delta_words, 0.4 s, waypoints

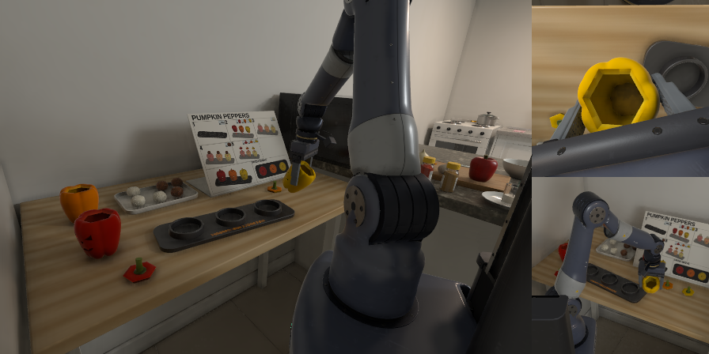R 124 274 784, -5 100 4, -52 0 -86, 80. Base. Camera 1237, 2 33 94, 100 -5 0

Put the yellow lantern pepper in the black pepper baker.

R left 25 up 5 near 19 tipnear 3 ccw 29 tipright 9 close 6 B500500500
